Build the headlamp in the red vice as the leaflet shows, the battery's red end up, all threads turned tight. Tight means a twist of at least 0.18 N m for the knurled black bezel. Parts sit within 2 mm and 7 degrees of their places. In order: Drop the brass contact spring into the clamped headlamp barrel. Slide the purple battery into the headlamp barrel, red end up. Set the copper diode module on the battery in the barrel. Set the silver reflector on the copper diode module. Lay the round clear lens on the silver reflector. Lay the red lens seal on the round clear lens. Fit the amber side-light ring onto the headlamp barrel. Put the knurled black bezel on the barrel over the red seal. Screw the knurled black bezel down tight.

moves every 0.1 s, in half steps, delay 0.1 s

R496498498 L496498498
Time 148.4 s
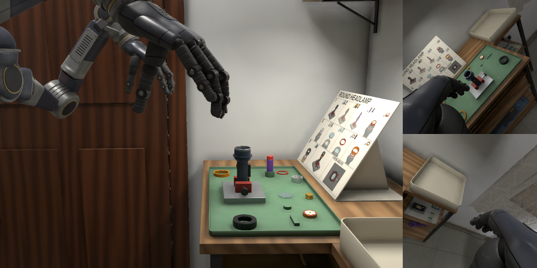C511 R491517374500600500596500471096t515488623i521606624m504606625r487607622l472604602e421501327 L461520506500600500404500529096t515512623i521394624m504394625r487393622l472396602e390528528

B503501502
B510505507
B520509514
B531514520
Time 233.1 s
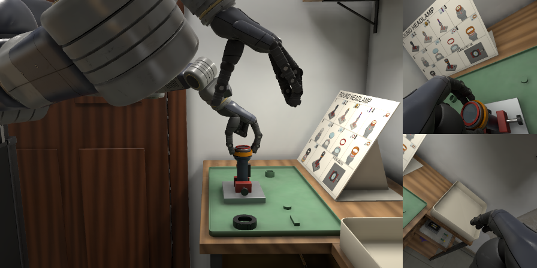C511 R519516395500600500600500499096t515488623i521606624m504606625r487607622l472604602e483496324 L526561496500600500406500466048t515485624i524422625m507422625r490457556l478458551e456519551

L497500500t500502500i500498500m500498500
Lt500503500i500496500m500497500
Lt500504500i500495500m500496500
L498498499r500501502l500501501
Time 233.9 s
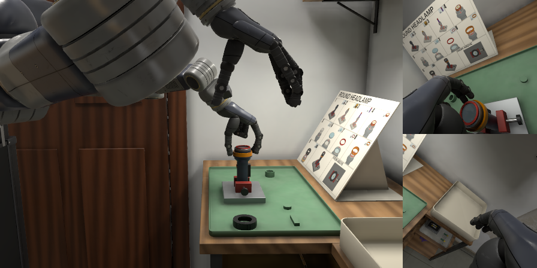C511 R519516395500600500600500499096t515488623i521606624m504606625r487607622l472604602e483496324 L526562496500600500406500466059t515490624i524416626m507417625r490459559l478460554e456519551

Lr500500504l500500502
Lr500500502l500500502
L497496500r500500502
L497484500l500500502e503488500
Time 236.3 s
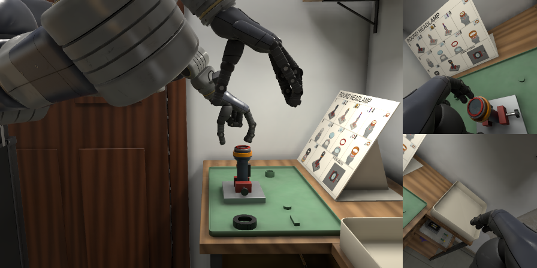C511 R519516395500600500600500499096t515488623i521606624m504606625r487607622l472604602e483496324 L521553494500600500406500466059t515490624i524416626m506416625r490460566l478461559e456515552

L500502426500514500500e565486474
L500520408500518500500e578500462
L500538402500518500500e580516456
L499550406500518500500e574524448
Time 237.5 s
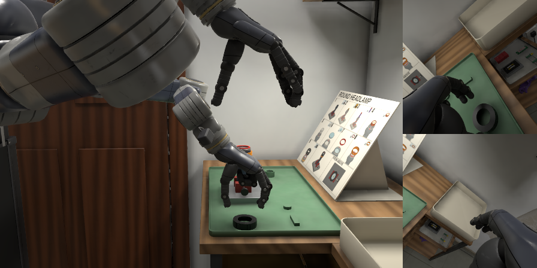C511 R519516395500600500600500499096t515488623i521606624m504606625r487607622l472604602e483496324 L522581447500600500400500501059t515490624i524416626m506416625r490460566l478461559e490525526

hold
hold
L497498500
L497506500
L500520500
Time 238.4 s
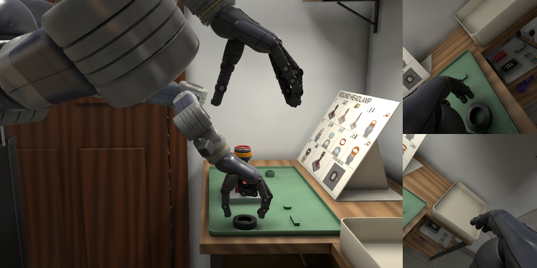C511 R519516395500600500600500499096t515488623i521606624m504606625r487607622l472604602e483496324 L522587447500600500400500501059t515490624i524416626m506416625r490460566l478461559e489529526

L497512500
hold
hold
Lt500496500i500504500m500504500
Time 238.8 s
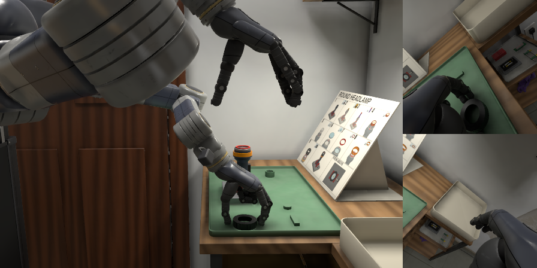C511 R519516395500600500600500499096t515488623i521606624m504606625r487607622l472604602e483496324 L522590447500600500400500501059t515490624i524416626m506416625r490460566l478461559e488531525

Lt500495500i500505500m500505500
Li500505500
Lt500496500i500505500m501505500
Lt500496500i500505500m501505500
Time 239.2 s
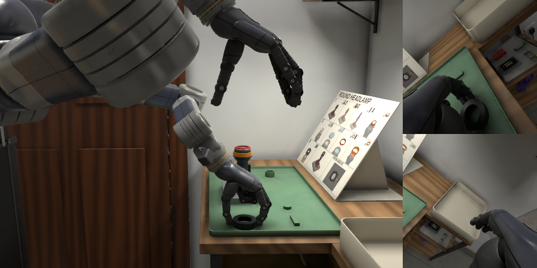C511 R519516395500600500600500499096t515488623i521606624m504606625r487607622l472604602e483496324 L522590447500600500400500501051t515486625i524421626m506420625r490460566l478461559e488531525

Lt500501500i500501500m501500500
Lt501494499i499502499m500501499r500500499
Lt501488499i499504500m499504499r500500497l501500498
Lt501484498i499506499m499506499
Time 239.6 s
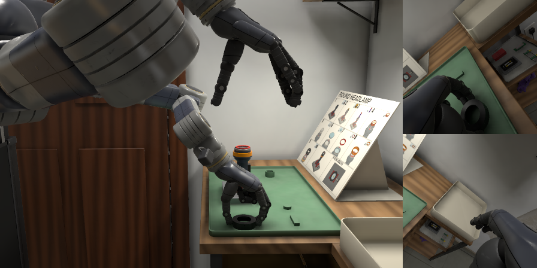C511 R519516395500600500600500499096t515488623i521606624m504606625r487607622l472604602e483496324 L522590447500600500400500501049t515486624i524422625m507422625r490460566l478461559e488531525

Lt501486498i499507499r500500497l501499497
Lt501485498i499509499m500509499r500500497
Lt501486498m500509498r500500497l501500498
Lr500500497l500500498
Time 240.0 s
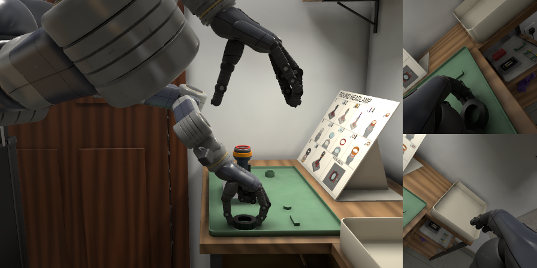C511 R519516395500600500600500499096t515488623i521606624m504606625r487607622l472604602e483496324 L522590447500600500400500501047t515484624i523422625m506422626r490460562l479460556e488531525

L500496500m500508498r500500497l500500498
L500486503
L498474509500496500500t501485498i500508499r500499497l500499498e503480505
L499456526500484500500
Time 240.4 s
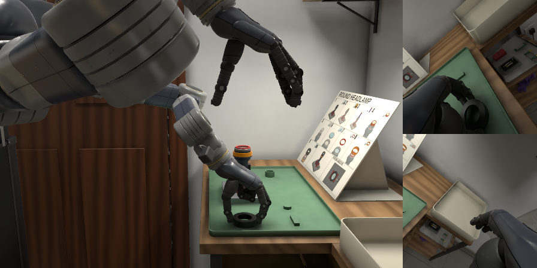C511 R519516395500600500600500499096t515488623i521606624m504606625r487607622l472604602e483496324 L522588447500600500400500500047t515485624i524423626m506423625r490460559l479460554e488531526

L502442544500474500500
L503432555500468500500r499499499l500499498
L503428558500464500500e491472519
L504430559500464500500e491468519
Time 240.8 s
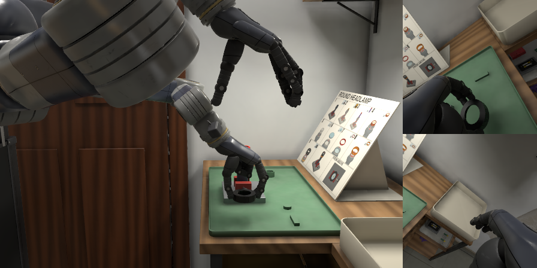C511 R519516395500600500600500499096t515488623i521606624m504606625r487607622l472604602e483496324 L523576457500600500402500480047t515485624i524423626m506423625r490458557l478458551e487526529

L504432562502464501500t500485498r500499499e490470518
L503432564502464501500e488454524
L503434566500464500500e483418525
L504440569500464500500e474396527
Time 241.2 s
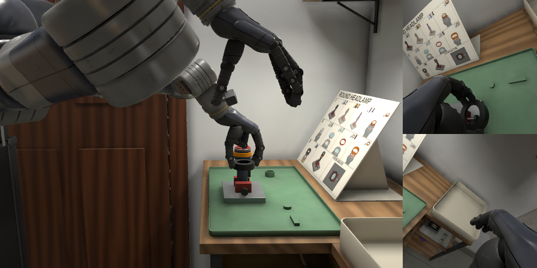C511 R519516395500600500600500499096t515488623i521606624m504606625r487607622l472604602e483496324 L524561471500600500411500454047t515485624i524423626m506423625r490458556l478458551e484518534

L504448575500464500500e462400525
L506464582500464500500e455434527
L506482582502466501500e458466527
L503502566502474501500e470482516
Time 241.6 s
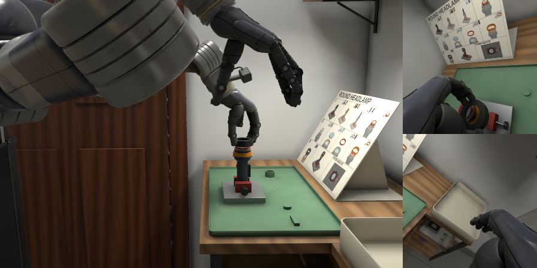C511 R519516395500600500600500499096t515488623i521606624m504606625r487607622l472604602e483496324 L525551488500600499427500432047t514485624i524423626m506423625r490457556l478458551e476499541

L502516544501482498500
L500512521
L499504504500498500500
hold
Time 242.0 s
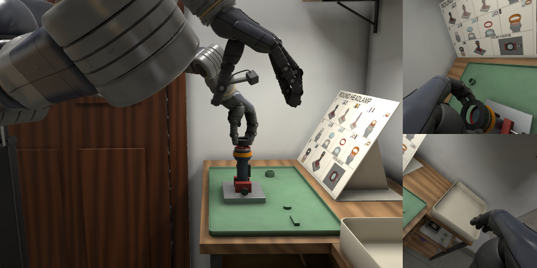C511 R519516395500600500600500499096t515488623i521606624m504606625r487607622l472604602e483496324 L526553496500600500435500424047t514485624i524423626m506423625r490457556l478458551e471497544

Lt502485498r500499500
hold
hold
L498504499
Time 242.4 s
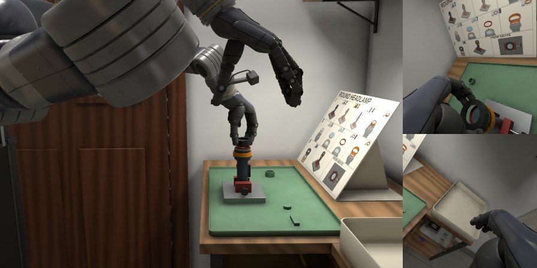C511 R519516395500600500600500499096t515488623i521606624m504606625r487607622l472604602e483496324 L526554496500600500435500424047t515485624i524423626m506423625r490457556l478458551e471497544

L498510499
L497512500
L497512500
L497510500
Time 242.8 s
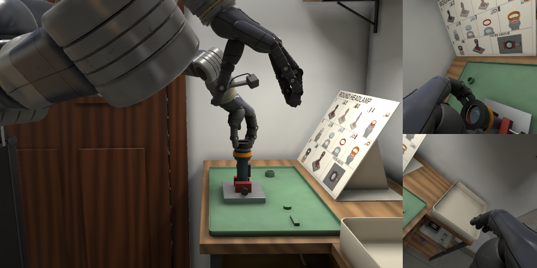C511 R519516395500600500600500499096t515488623i521606624m504606625r487607622l472604602e483496324 L526556496500600500435500424047t515485624i524423626m506423625r490457556l478458551e471498544

L498508499
L498504499
hold
hold
L498500499500518500500t502479496i498511498m500510497
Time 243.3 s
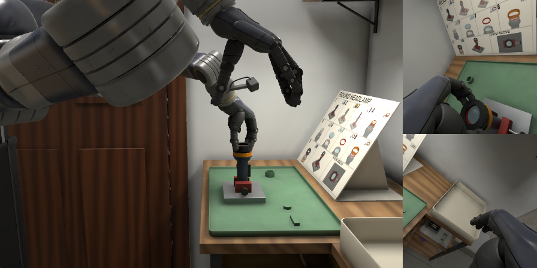C511 R519516395500600500600500499096t515488623i521606624m504606625r487607622l472604602e483496324 L526557496500600500435500424047t515485624i524423626m506423625r490457556l478458551e471500544

L498500499500540500500t502478496i498512498m500511497e462494520
L498500499500560500500
L497500497500576500500t501483497i499509499m500508498
L497500497500582500500t500494500i500503500m500503500e412516538
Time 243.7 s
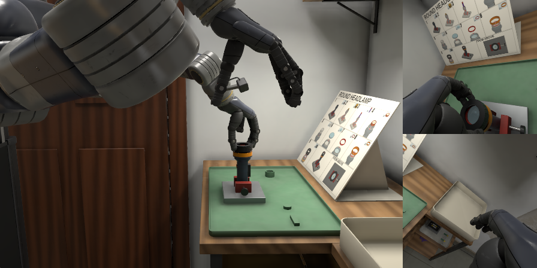C511 R519516395500600500600500499096t515488623i521606624m504606625r487607622l472604602e483496324 L526558496499600500417500444046t515485624i523423625m506423625r490457556l478458551e464499548

L497500497498580499500t500501500i500499500m500499500
L498500499498568499500t500502500i500498500m500498500e437516517
L498498499500550500500t500503500i500497500m500497500
L498494499501526498500t500504500i500496500m500496500
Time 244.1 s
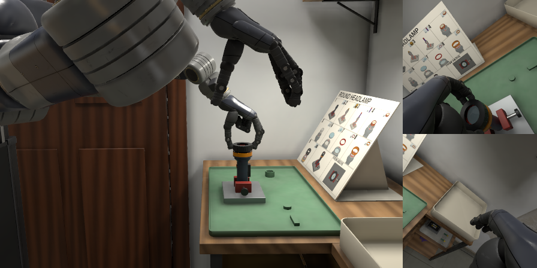C511 R519516395500600500600500499096t515488623i521606624m504606625r487607622l472604602e483496324 L526558496500600500400500498050t515486625i524421626m506421625r490457556l478458551e447503554

L497488500t500505500i500495500m500495500r500502503l500502504
L499480502500502500500t500503500r500501503l500501503
L500478503m501498500r500502506l501502506
L507484501r500501504l500501503
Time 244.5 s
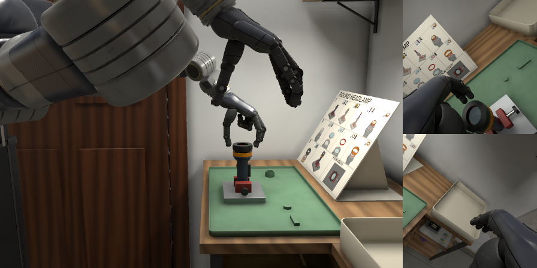C511 R519516395500600500600500499096t515488623i521606624m504606625r487607622l472604602e483496324 L526555496500600500400500510060t515491625i524416626m506416625r490458558l478460553e444502555

L514492499l500500503
L517500499r500500502l500500502e515494497
L514506502500498500500r500500502
L510506506r500500502l501500502
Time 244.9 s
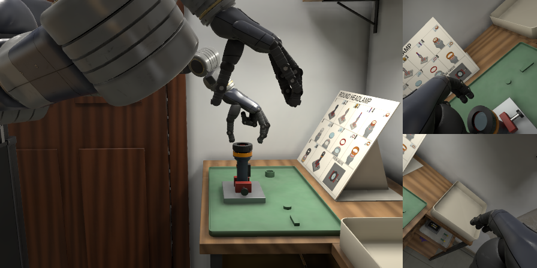C511 R519516395500600500600500499096t515488623i521606624m504606625r487607622l472604602e483496324 L529554496500600500400500510061t515491625i524416626m507416625r490459563l478460557e446501554

L506506511500496500500r500500502
L506506518500496500500t500498500l500500501
L507504522500494500500
L514504523501494498500t499496500r500501501
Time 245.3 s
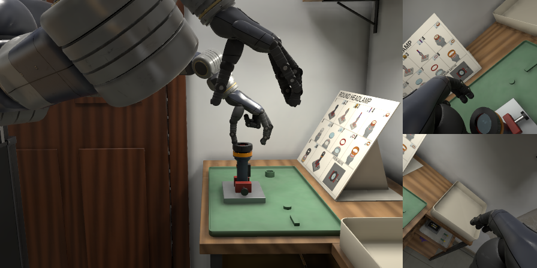C511 R519516395500600500600500499096t515488623i521606624m504606625r487607622l472604602e483496324 L531555498499600500400499507063t516493625i524416626m507416625r490459565l479460559e447502554

L521504518500494497500t498496500
L528504511498492499500t498494500
L529504504500492500500
L526504494501494498500t502493500
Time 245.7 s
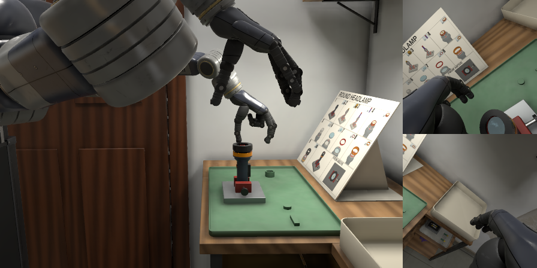C511 R519516395500600500600500499096t515488623i521606624m504606625r487607622l472604602e483496324 L536555502499600500400499502063t513494624i524416626m507416625r490460566l478461559e449502554

L523502488501494498500
L519500482500492497500t504496500e529492491
L514498475500492497500t505498500
L506498471498492499500t505500500
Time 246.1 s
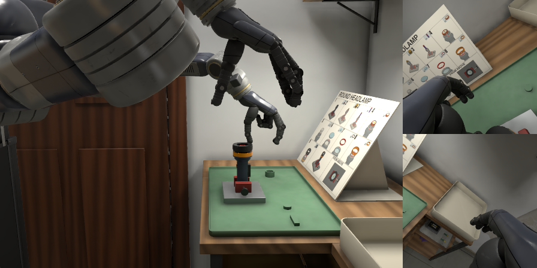C511 R519516395500600500600500499096t515488623i521606624m504606625r487607622l472604602e483496324 L541556501500600500400500497057t512487624i524416626m507416625r490460566l478461559e455502552

L501498472500492500500t505503500
L492498472500492500500
L485500474500492500500t502505501
L480500480500494500500t501506501
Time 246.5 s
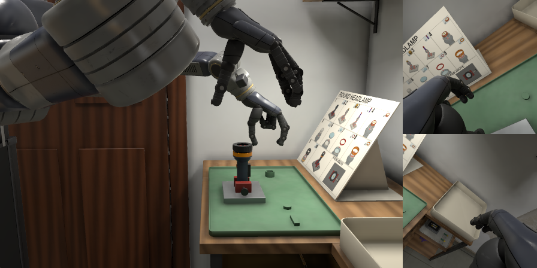C511 R519516395500600500600500499096t515488623i521606624m504606625r487607622l472604602e483496324 L542555495500600500400500492055t516485624i524416626m507416625r490460566l478461559e460501550

L475500483500494500500t501508501
L469502489500492500500t499510500
L466502497500492500500t496511500e490490502
L467502508502494501500t495510500
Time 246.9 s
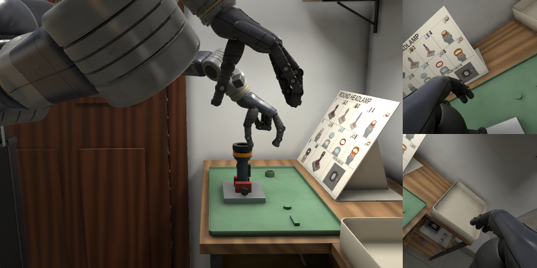C511 R519516395500600500600500499096t515488623i521606624m504606625r487607622l472604602e483496324 L538555491500600499401500486056t520487625i524416626m507416625r490460566l478461559e461500550

L468500515502494501500t493508500
L473500522501494498500t492504499
L478502526501494498500t492500499
L484502531500492500500t493497499
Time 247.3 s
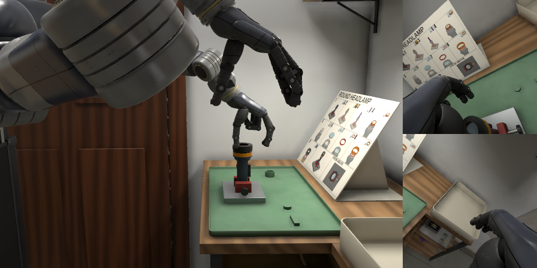C511 R519516395500600500600500499096t515488623i521606624m504606625r487607622l472604602e483496324 L532555493500600500402500481067t518498625i524416626m507416625r490460566l478461559e457499551

L490500533500492500500t495495500
L498500533500494500500t497493500
L505500531500494500500t499493500
L513500527500494500500t501492500
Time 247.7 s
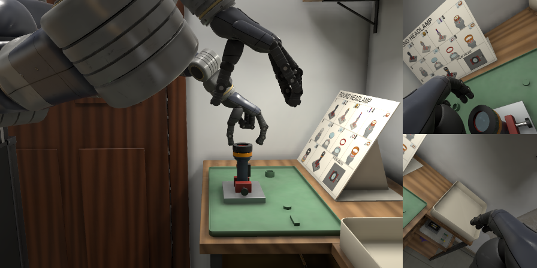C511 R519516395500600500600500499096t515488623i521606624m504606625r487607622l472604602e483496324 L530556500500600500403500476066t511497624i524416626m507416625r490460566l478461559e451499553

L517500523501494498500t502492501e504496498
L521500516501492498500t503492501
L523498510500492500500
L526500504500494500500t504494500
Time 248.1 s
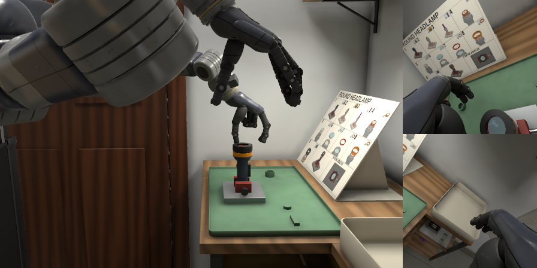C511 R519516395500600500600500499096t515488623i521606624m504606625r487607622l472604602e483496324 L533556505500600500404500471061t511492624i524416626m507416625r490460566l478461559e451499553

L527500497501494498500t505496500
L523500488501492498500
L517498483500492500500t504501500
L509498487t504503500
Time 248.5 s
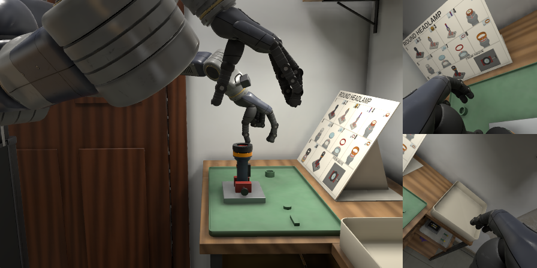C511 R519516395500600500600500499096t515488623i521606624m504606625r487607622l472604602e483496324 L539556505500600500406500466055t513485624i524416626m507416625r490460566l478461559e457499551

Lt504504501
Lt503505501
Lt503506501
L497500497t503507500
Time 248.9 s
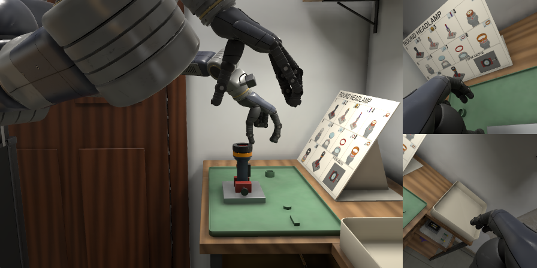C511 R519516395500600500600500499096t515488623i521606624m504606625r487607622l472604602e483496324 L541556504499600500407500464055t516485625i524416626m507416625r490460566l478461559e460499550

L500500487500498500500t502508500
L503500476500494500500t502508500e526494488
L499500470500492500500t502509500e526490488
L494500471501492498500t501510499
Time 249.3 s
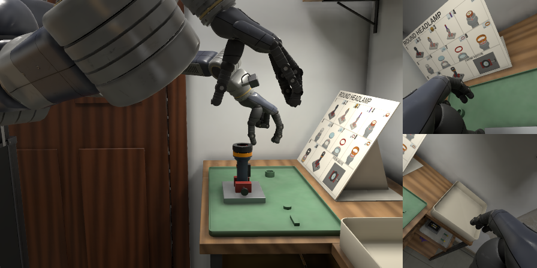C511 R519516395500600500600500499096t515488623i521606624m504606625r487607622l472604602e483496324 L542556501500600500408500462055t516486625i524416626m507416625r490460566l478461559e462499549

L484500473501494498500t500511499
L477500478500494500500t499512499
L470502482499494502500t496512500
L468500488500492500500t494511500
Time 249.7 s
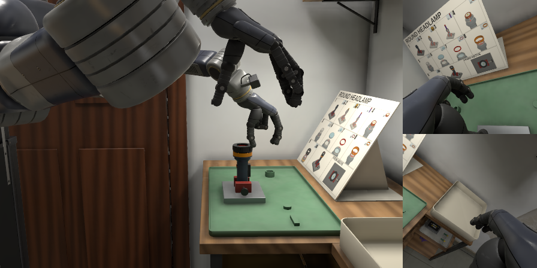C511 R519516395500600500600500499096t515488623i521606624m504606625r487607622l472604602e483496324 L540556496500600500410500457060t521491624i524416626m507416625r490460566l478461559e466498547

L466500497500492500500t492507500
L466502505502494501500t492503499
L468502512502494501500t493500499
L473500516500494500500t493497500e481492507
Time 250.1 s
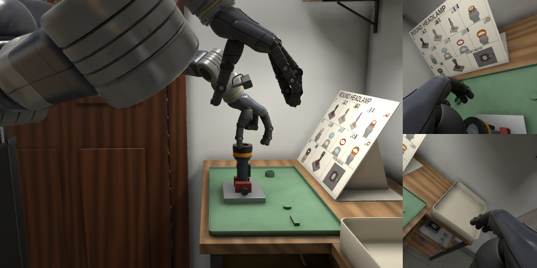C511 R519516395500600500600500499096t515488623i521606624m504606625r487607622l472604602e483496324 L533556495500600500412500452069t517500624i524416626m507416625r490460566l478461559e465498547

L478500523500494500500t495495500
L481500525500494500500t496493500
L488500529500494500500t498492500
L494500532501492498500t499492500
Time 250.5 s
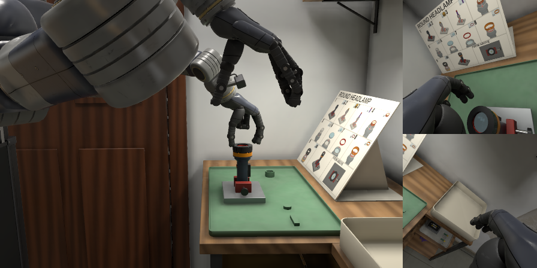C511 R519516395500600500600500499096t515488623i521606624m504606625r487607622l472604602e483496324 L528556500500600500415500447066t511496624i524416626m507416625r490460566l478461559e460497549

L502500531501492498500t501493501
L508502528500494500500t502492501
L516500522500494500500t503494501
L520500517500492500500t504494500
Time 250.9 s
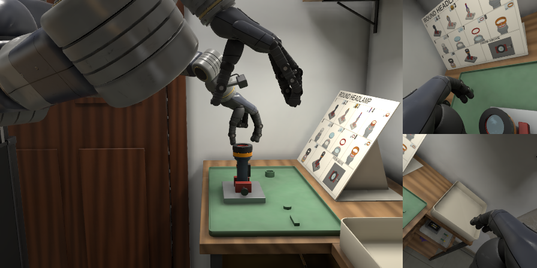C511 R519516395500600500600500499096t515488623i521606624m504606625r487607622l472604602e483496324 L529556506500600500418500443061t511491624i524416626m507416625r490460566l478461559e456497551

L523500510501494498500t505496500e515494495
L526500504501494498500t505497500
L524498497500492500500t505499500
L522500490500492500500t505501501
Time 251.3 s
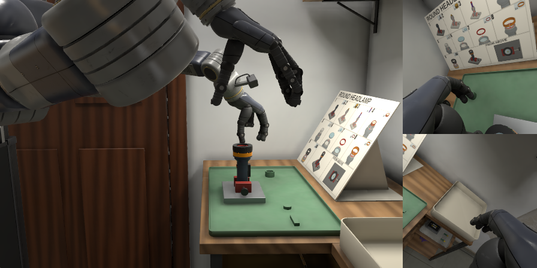C511 R519516395500600500600500499096t515488623i521606624m504606625r487607622l472604602e483496324 L535556509500600500421500439056t512487624i524416626m507416625r490460566l478461559e459497550

L520500483501492498500t505502501
L515500476501494498500t505504501
L508500472500494500500t504505500
L502500473500492500500t503506500
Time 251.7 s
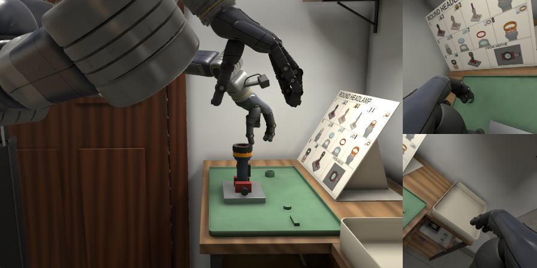C511 R519516395500600500600500499096t515488623i521606624m504606625r487607622l472604602e483496324 L539556506500600500424500435055t516485625i524416626m507416625r490460566l478461559e466497547

L494500471500492500500t502508500
L486500470500494500500t500509500
L478500473500494500500t497510500e518496489
L473500479500492500500t495511499e511496494
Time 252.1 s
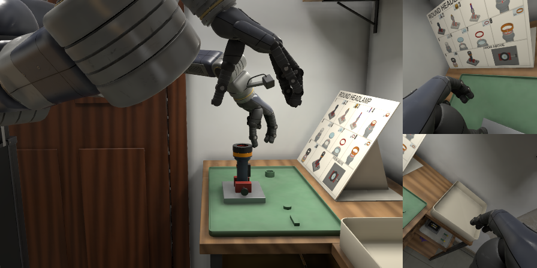C511 R520516395500600500600500499096t515488623i521606624m504606625r487607622l472604602e483496324 L539556500500600500428500431056t521487625i524416626m507416625r490460566l478461559e471498544

L468500485500492500500t493509499e505498497
L464500493500494500500t492507499e500496497
L465500501502494501500t491504500
L467502508502494501500t492500500
